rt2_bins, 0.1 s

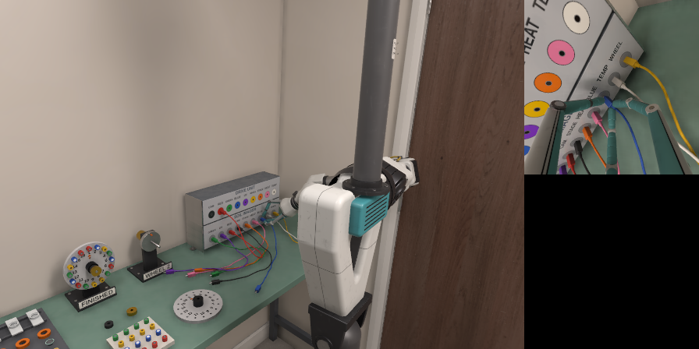R 627 -520 53, 78 -4 -62, -62 3 -78, 13, tips 0 -22 199, 8 4 200, -7 5 200. Base. Camera -272 614 716, 61 -74 -29, -77 -64 2

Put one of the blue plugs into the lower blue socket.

0 130 128 128 128 128 128 252 128 128 128 126 127 127 129 127 127 128 128 128
